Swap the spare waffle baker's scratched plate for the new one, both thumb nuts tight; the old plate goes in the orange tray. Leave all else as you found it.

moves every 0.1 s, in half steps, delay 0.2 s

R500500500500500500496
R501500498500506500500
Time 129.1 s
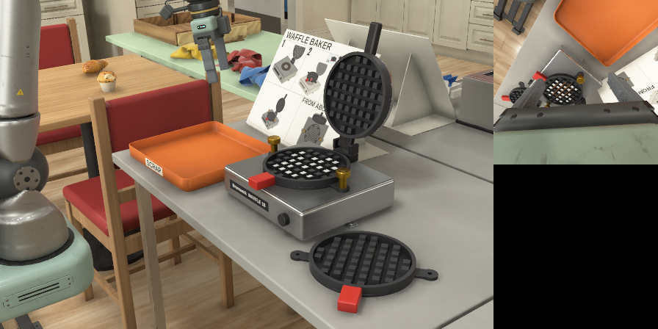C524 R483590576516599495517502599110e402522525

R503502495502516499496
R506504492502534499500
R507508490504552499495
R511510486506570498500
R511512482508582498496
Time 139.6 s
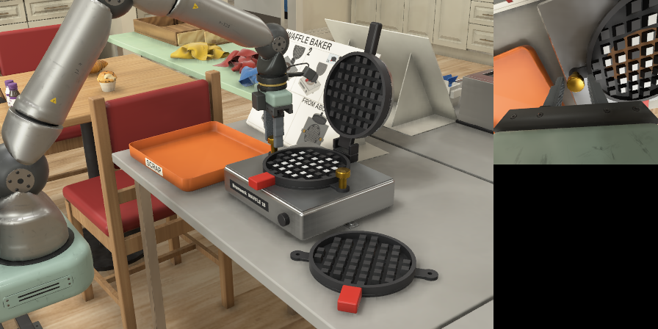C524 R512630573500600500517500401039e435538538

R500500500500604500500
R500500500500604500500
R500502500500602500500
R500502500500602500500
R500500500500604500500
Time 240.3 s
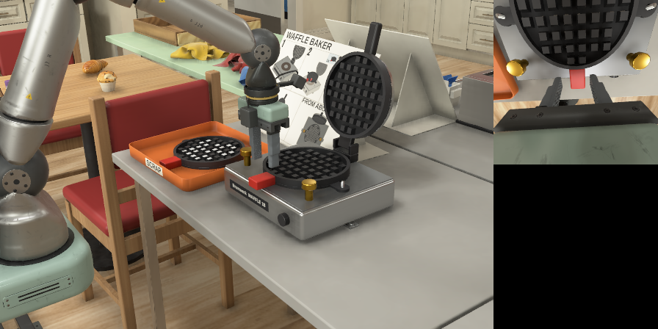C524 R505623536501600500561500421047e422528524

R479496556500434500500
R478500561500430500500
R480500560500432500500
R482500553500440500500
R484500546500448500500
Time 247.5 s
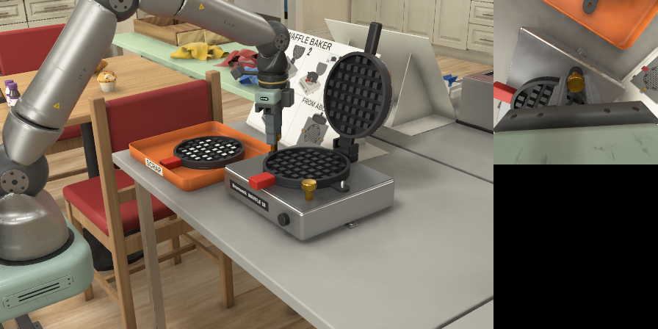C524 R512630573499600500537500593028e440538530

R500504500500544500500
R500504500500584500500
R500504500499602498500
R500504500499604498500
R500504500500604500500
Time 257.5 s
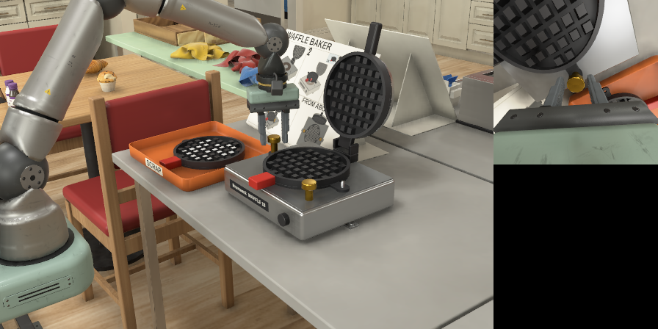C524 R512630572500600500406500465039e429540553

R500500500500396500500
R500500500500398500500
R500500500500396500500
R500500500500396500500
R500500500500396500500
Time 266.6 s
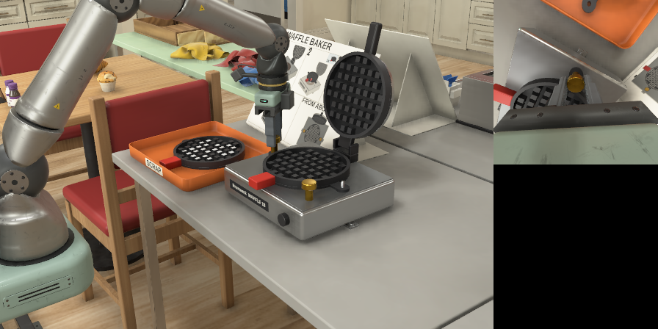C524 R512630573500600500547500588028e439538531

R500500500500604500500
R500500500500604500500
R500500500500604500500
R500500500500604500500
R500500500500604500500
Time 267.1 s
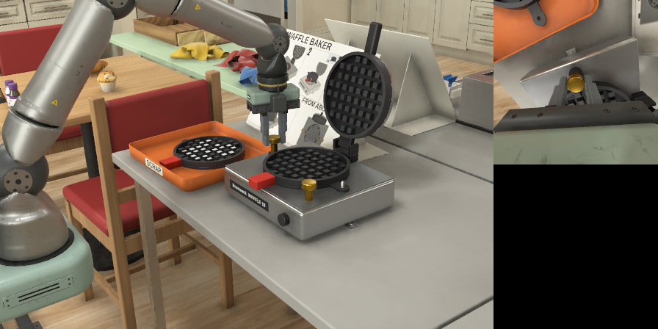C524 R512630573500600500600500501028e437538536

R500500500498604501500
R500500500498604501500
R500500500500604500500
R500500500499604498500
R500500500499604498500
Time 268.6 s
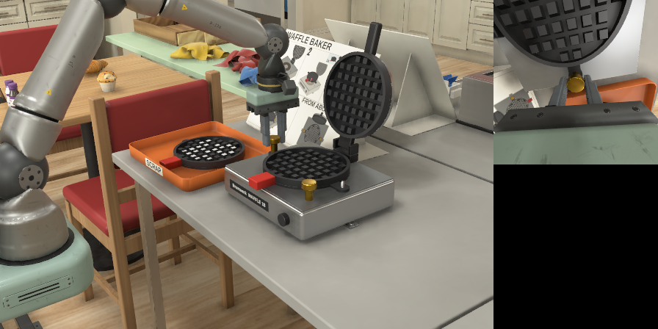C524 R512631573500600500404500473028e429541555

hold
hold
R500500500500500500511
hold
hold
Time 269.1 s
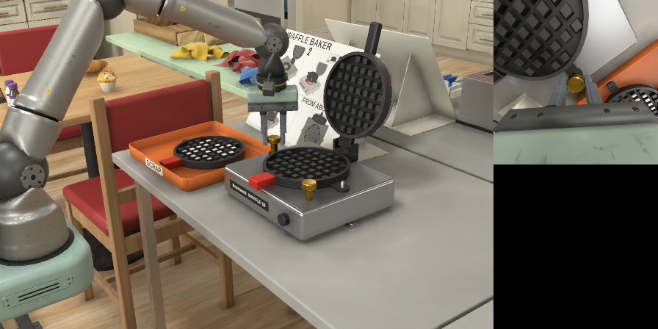C524 R512631573500600500400500504028e428541556

hold
R500500500500496500500
R500500500500464500500
R499500498500422500500
R500500500501400502500
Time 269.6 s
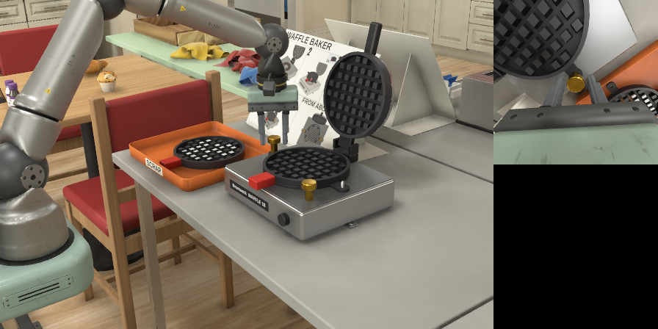C524 R512631573500600500400500492039e429541555

R500500500500398500500
R502500499500396500500
R500500500500396500500
R500500500500396500500
R498500501500396500500
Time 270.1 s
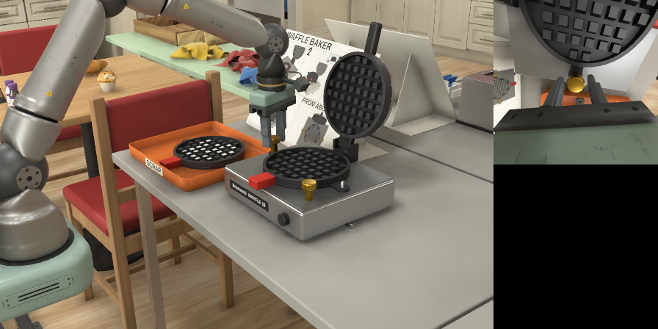C524 R512631573500600500459500409039e431539548

R500500500500396500500
R500500500501396502500
R500500500501398502500
R502500499500398500500
R500500500500396500500
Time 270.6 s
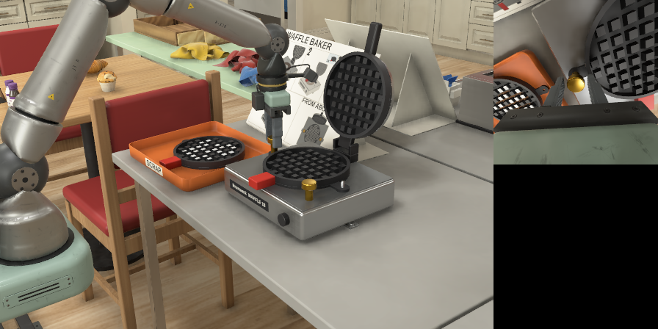C524 R512631573500600500553500416039e434538542

R500500500500396500500e506498486
R500500500500396500500
R500500500500396500500
R500500500500396500500
R500500500500396500500
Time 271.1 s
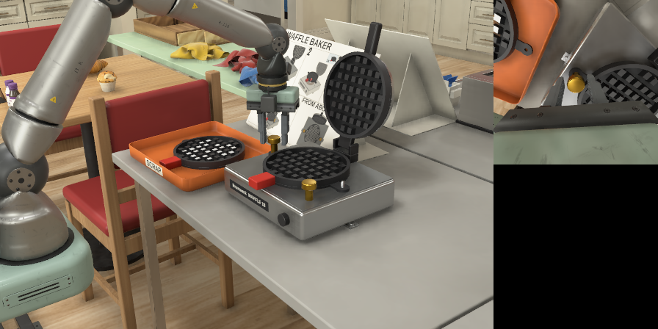C524 R512631573500600500600500499039e436538537

R500500500500396500500
R500502500500396500500
R500500500500398500500
R500500500500400500500
R500500500500432500500
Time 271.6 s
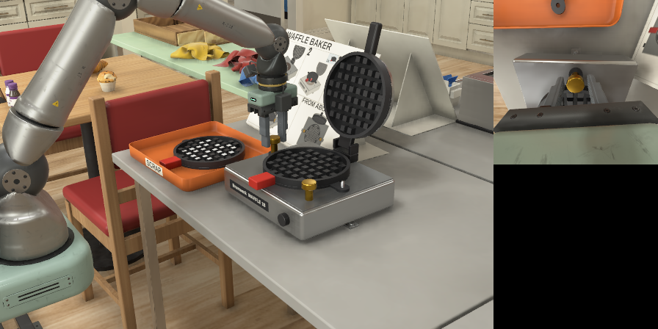C524 R512631573500600499556500583039e439538531

R500500500500474500500
hold
R500500500500500500461
hold
hold
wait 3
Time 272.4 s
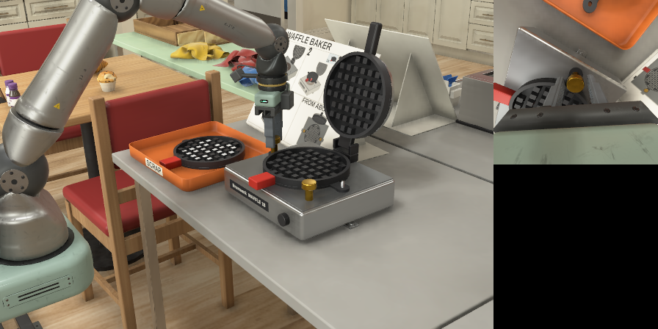C524 R512631573500600499537500593039e440538529

hold
hold
R500500500502504499500
R500500500502536499500
R500500500500576500500
R500500500500598500500
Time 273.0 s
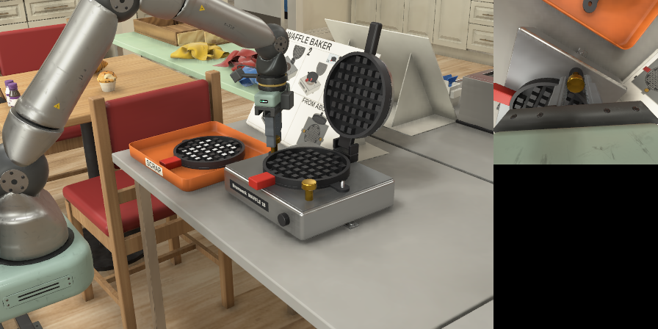C524 R512631573500600499548500588028e440538530

R500500500500604500500
R500500500500604500500
R500500500500604500500
R500500500500604500500
R500500500499604498500
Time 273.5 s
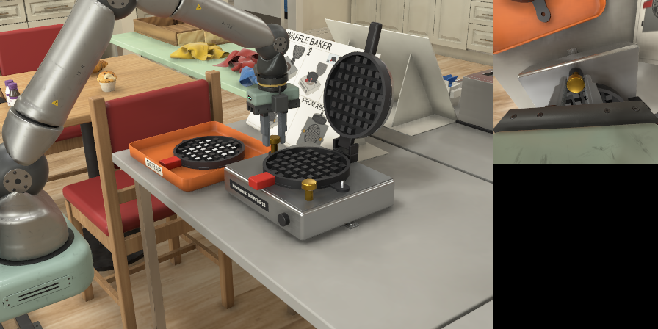C524 R512631573500600500598500521028e437538535

R500500500499604498500
R500500500499604498500
R500500500500604500500
R500500500500604500500
R500500500498602501500e487504529
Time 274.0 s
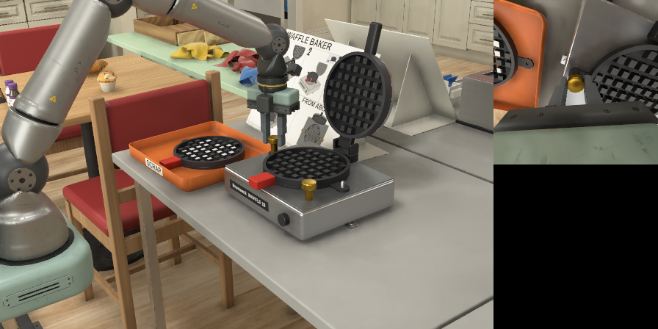C524 R512631573500600500570500429028e435538541

R500500500498604501500
R500500500498604499500
R500500500498604499500
R500500500498604501500
R500500500498604501500
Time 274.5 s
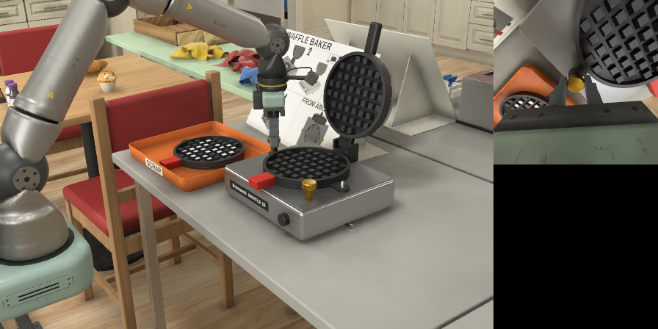C524 R512631573500600500479500402028e432539547

R500500500498604501500
R500500500498602501500
R500500500498602501500
R500500500498602501500
R500500500500570500500
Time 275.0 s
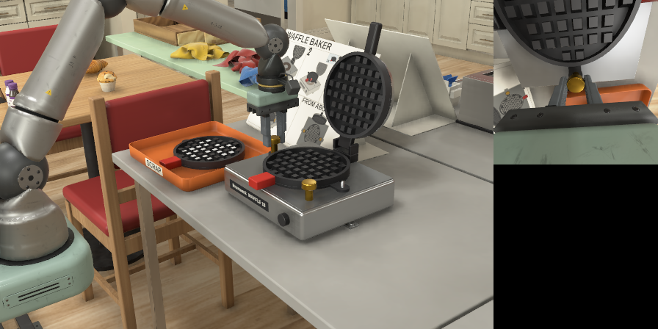C524 R512631573500600500407500463028e429540554

hold
R500500500500504500500
hold
R500500500500500500511
hold
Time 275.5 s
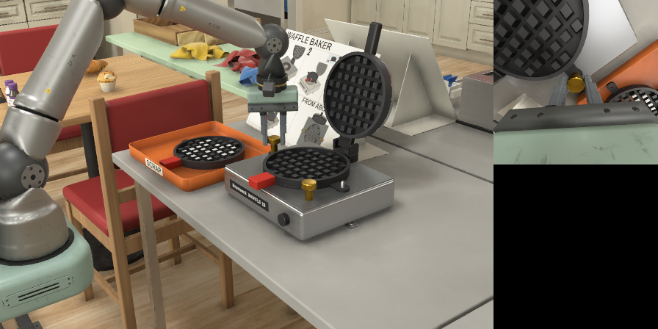C524 R512631573500600500400500504028e428541556

hold
hold
R500500500500496500500
R500500500500464500500
R500500500500424500500
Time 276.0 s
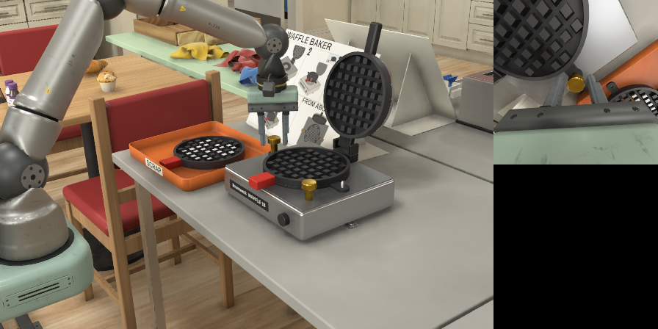C524 R512631573500600500400500499039e428541556

R500500500500402500500
R500500500500396500500
R500500500500396500500
R500500500500396500500
R500500500500396500500
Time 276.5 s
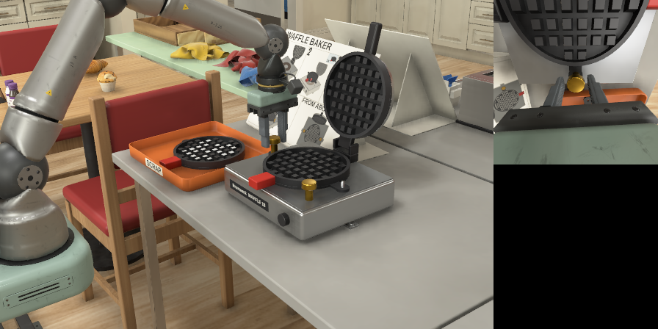C524 R512631573500600500434500425039e431539549

R502500499500398500500
R502500499500396500500
R500500500500396500500e508498485
R500498500500396500500
R500500500498396501500
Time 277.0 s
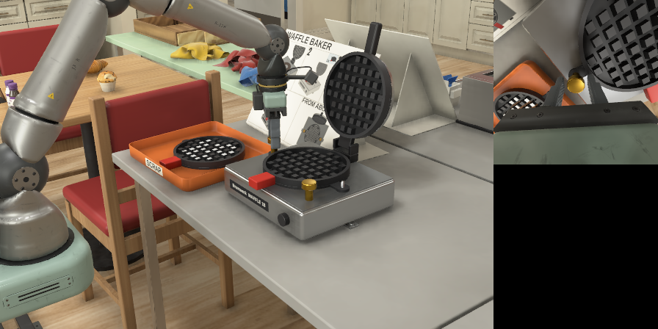C524 R512631573500600500536500407039e433538544

R499500498500396500500
R500500500500396500500
R500500500500396500500
R500502500500396500500
R500500500500398500500
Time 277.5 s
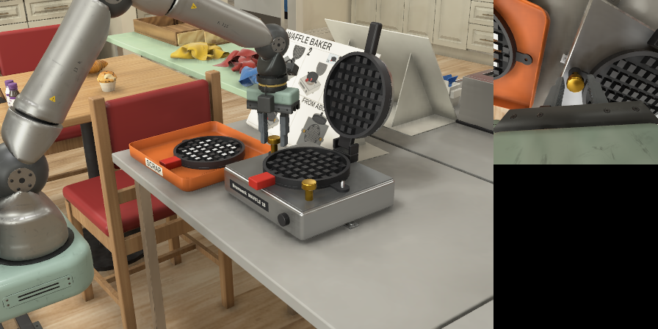C524 R512631573500600500595500470039e436538538

R500500500500398500500
R500500500500396500500
R500500500500396500500
R500500500500396500500
R500500500500400500500
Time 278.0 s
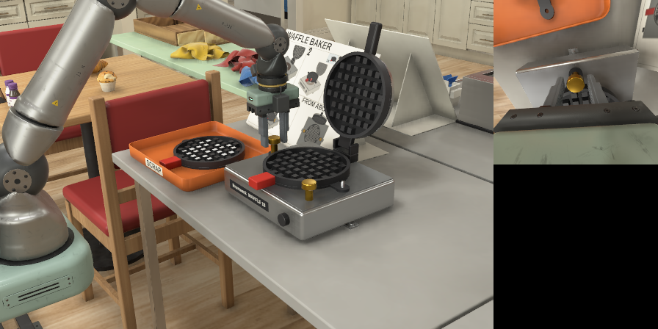C524 R512631573500600500577500563039e439538532

R500500500500432500500
R500500500500474500500
hold
R500500500500500500461
hold
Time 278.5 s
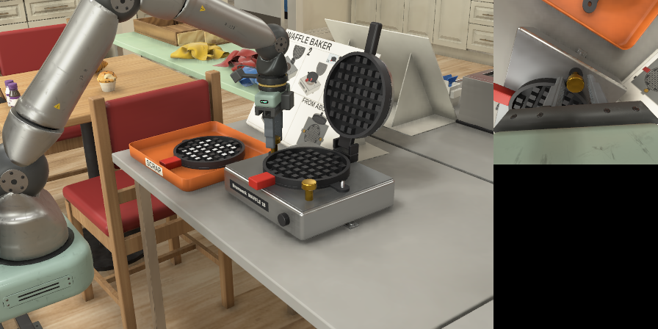C524 R512631573500600500537500593039e440538529

hold
R500500500
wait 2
R500500500500544500500
R500500500500588500500
R500500500500602500500
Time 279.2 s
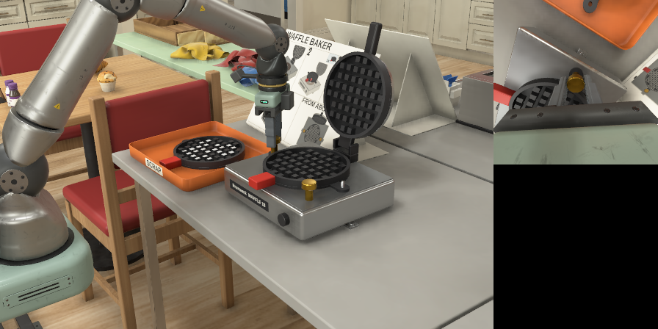C524 R512631573500600500557500582028e440538530

R500500500500604500500
R500500500500604500500
R500500500500604500500
R500500500500602500500
R500500500500602500500
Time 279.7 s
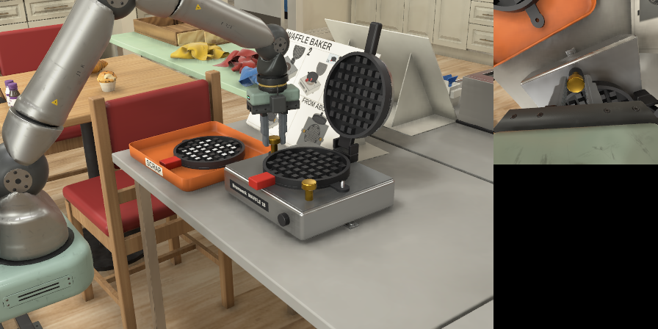C524 R512631573500600500600500497028e437538535

R500500500500604500500
R500500500500604500500
R500500500498604501500e487504529
R500500500498604501500
R500500500500602500500
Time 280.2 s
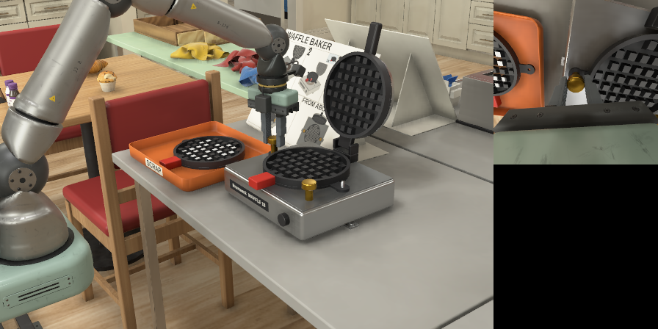C524 R512631573500600500553500415028e434538541

R500500500499602498500
R500500500500604500500
R500500500498604501500
R500500500498604501500
R500500500498604501500
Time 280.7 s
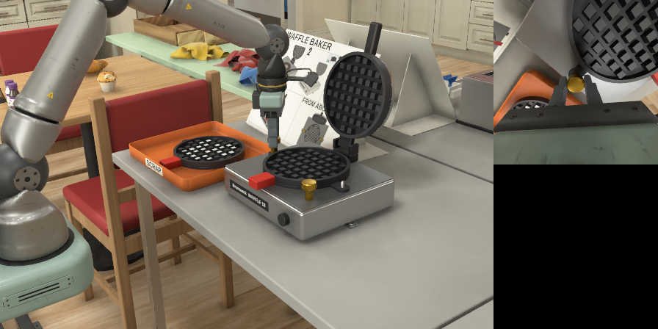C524 R512631573500600500467500405028e432539547

R500500500498602501500
R500500500498600501500
R500500500498588501500
R500500500500572500500
R502500499500554500500
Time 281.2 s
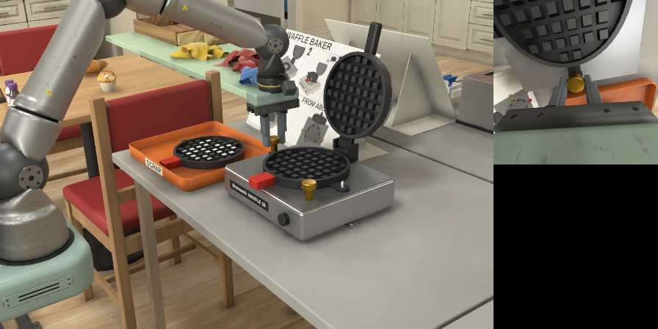C524 R512631573500600500405500468029e429541554

R500500500500538500500
R500500500500528500500
R500500500500522500500
hold
hold
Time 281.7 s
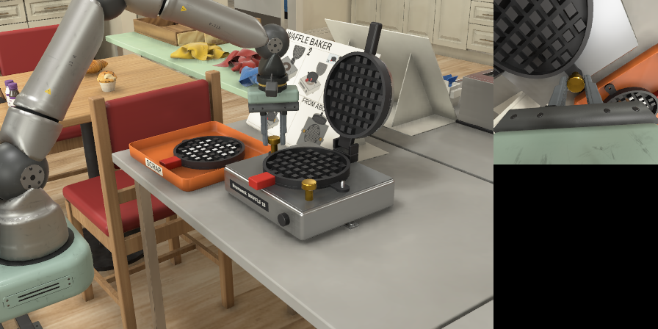C524 R512631573500600500400500501028e429541556

R500500500500504500518
hold
hold
hold
hold
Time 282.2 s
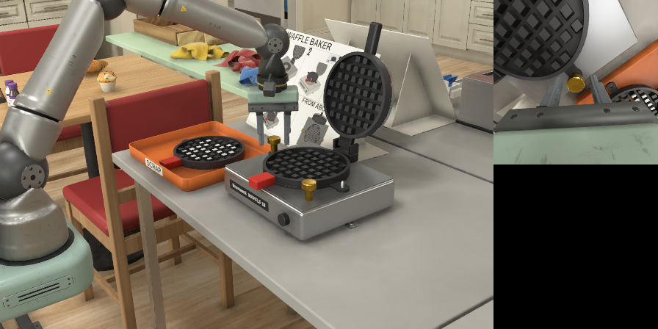C524 R512631573500600500400500504046e429542556

hold
R500494500
R500484500500498500500
R501470498500496500500
R502462493500492500500
R504464484500480500500
R507472475500468500500
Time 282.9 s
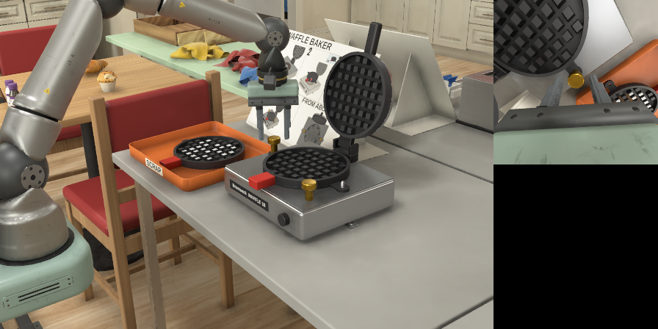C524 R512624572500600500400500498046e428540554

R510482464500454500500
R512492455500442500503
R511498451500438500500
R510500449500438500500
R512500449500436500500
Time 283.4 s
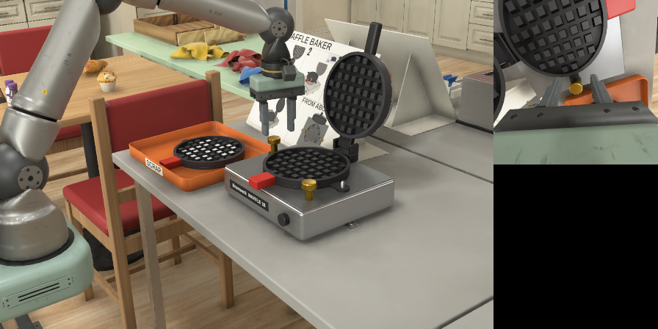C524 R515621562500600500410500456049e429537547

R513500451500436500500
R513500451500436500500
R513500451500436500500
R513500451500436500500
R511500451500436500500
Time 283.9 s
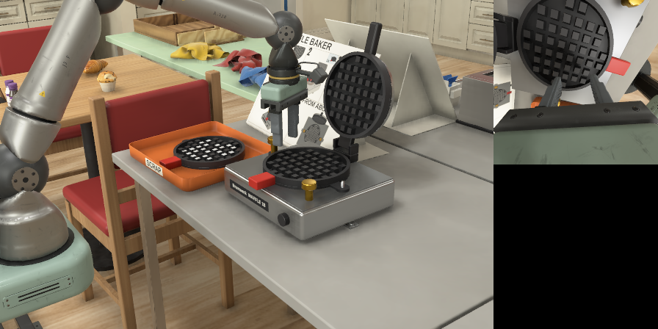C524 R518621547500600500457500410049e432536538

R511500451500436500500e511500480
R513500451500436500500
R513500451500436500500
R512500449500436500500
R513500451500436500500
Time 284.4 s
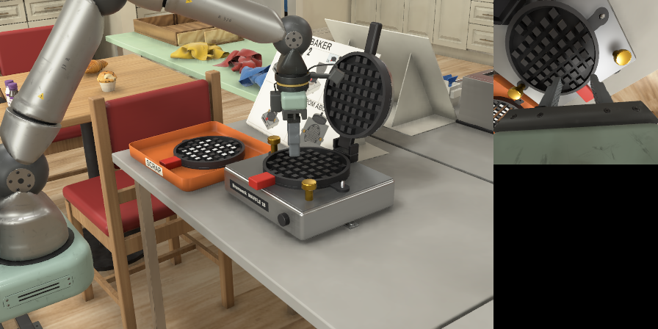C524 R522621533500600500517500401049e435535531

R513500451498436501500
R513500451498436501500
R511500453500438500500
R510500455500444500500
R508500462500452500500
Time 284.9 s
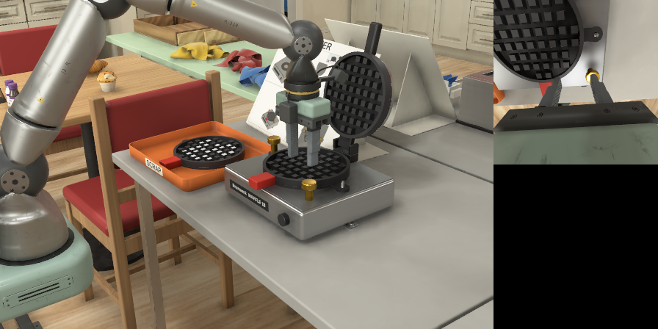C524 R525621519500600500570500429049e438536523

R507500473500464500500
R504500484500478500500
R502500493500490500500
hold
hold
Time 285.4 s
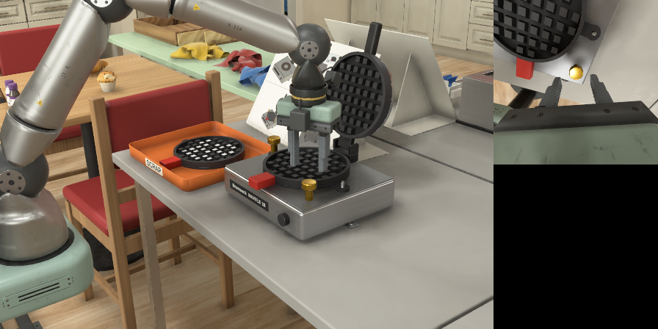C524 R526621514500600500585500447049e440537519

R500504500500500500497
R500508500
R500516500
R500524500500500500496
R500530500
R500532500
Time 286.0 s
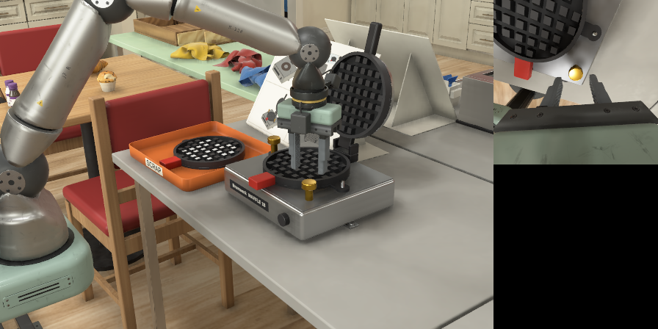C524 R526624514500600500585500447042e441537519

R500530500
R500526500
R500518500
R500512500
hold
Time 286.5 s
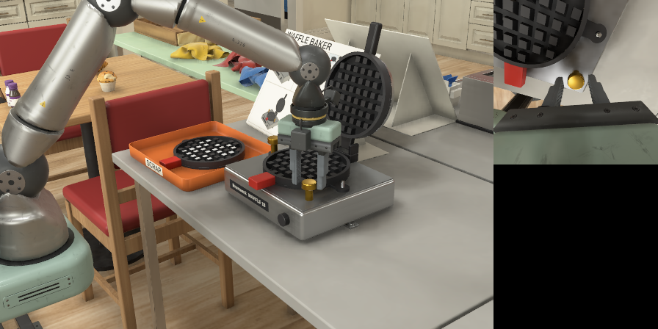C524 R526631514500600500585500447042e443539520

hold
R499500498500500500460
R499500498500500500460
R500500500500502500471
hold
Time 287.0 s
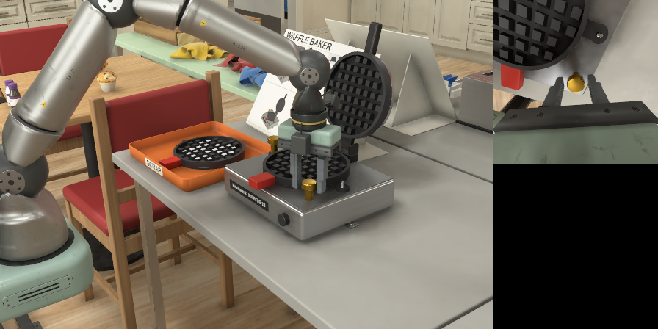C524 R526632514500600500585500447028e443539520

hold
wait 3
R500494500
R500486500
R500476500500498500500
R502468501500494500500
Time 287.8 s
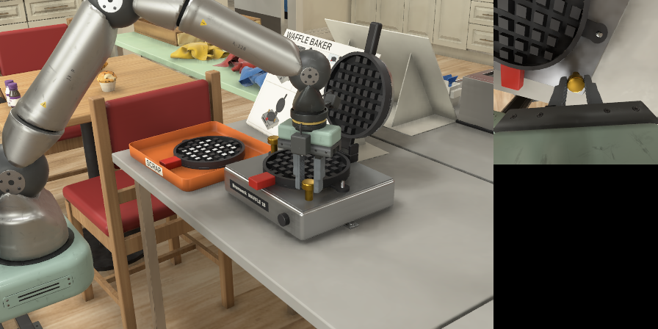C524 R526631514500600500585500447028e443539520

R505466503500484500500
R509472504500474500500
R514480506500460500500
R518490511500448500500
R522494510500442500500
